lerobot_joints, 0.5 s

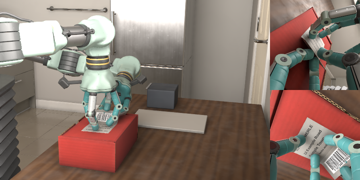R joints 101 32 -97 92 -115 106 129, 538 -165 875, 1 1 -100, 25 97 1, 37, tips 0 -27 147, 23 13 147, -23 13 146. L joints 72 15 -69 61 -70 78 -97, 557 -97 883, -24 -91 -34, -9 -33 94, 6, tips 0 13 146, 9 -6 146, -7 -6 146. Torso joints 231. Base. Camera 629 -1086 1205, 0 97 -25, 100 0 2
{"right_j1.pos": 101.2, "right_j2.pos": 32.3, "right_j3.pos": -97.2, "right_j4.pos": 91.5, "right_j5.pos": -115.0, "right_j6.pos": 106.4, "right_j7.pos": 129.2, "right_grip.pos": 26, "right_thumb_x.pos": 0.0, "right_thumb_y.pos": -27.0, "right_thumb_z.pos": 146.6, "right_index_x.pos": 23.1, "right_index_y.pos": 13.3, "right_index_z.pos": 146.6, "right_middle_x.pos": -22.6, "right_middle_y.pos": 13.5, "right_middle_z.pos": 146.2, "left_j1.pos": 71.6, "left_j2.pos": 14.9, "left_j3.pos": -68.8, "left_j4.pos": 61.5, "left_j5.pos": -70.1, "left_j6.pos": 78.5, "left_j7.pos": -97.2, "left_grip.pos": 4, "left_thumb_x.pos": 0.0, "left_thumb_y.pos": 13.2, "left_thumb_z.pos": 145.6, "left_index_x.pos": 8.9, "left_index_y.pos": -5.9, "left_index_z.pos": 145.9, "left_middle_x.pos": -7.2, "left_middle_y.pos": -6.1, "left_middle_z.pos": 146.2, "t1.pos": 231.2, "forward.pos": 0.0, "left.pos": 0.0, "turn_left.pos": 0.0}

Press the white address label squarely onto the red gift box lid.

{"right_j1.pos": 100.8, "right_j2.pos": 32.1, "right_j3.pos": -97.6, "right_j4.pos": 91.1, "right_j5.pos": -115.0, "right_j6.pos": 106.5, "right_j7.pos": 129.0, "right_grip.pos": 28, "right_thumb_x.pos": 0.0, "right_thumb_y.pos": -27.4, "right_thumb_z.pos": 146.9, "right_index_x.pos": 24.1, "right_index_y.pos": 14.5, "right_index_z.pos": 147.5, "right_middle_x.pos": -25.7, "right_middle_y.pos": 14.6, "right_middle_z.pos": 148.2, "left_j1.pos": 71.6, "left_j2.pos": 15.0, "left_j3.pos": -68.8, "left_j4.pos": 61.2, "left_j5.pos": -70.0, "left_j6.pos": 78.7, "left_j7.pos": -97.6, "left_grip.pos": 14, "left_thumb_x.pos": 0.0, "left_thumb_y.pos": 17.2, "left_thumb_z.pos": 146.6, "left_index_x.pos": 15.6, "left_index_y.pos": -8.2, "left_index_z.pos": 146.8, "left_middle_x.pos": -15.4, "left_middle_y.pos": -8.5, "left_middle_z.pos": 146.9, "t1.pos": 231.1, "forward.pos": 0.0, "left.pos": -0.1, "turn_left.pos": 0.0}
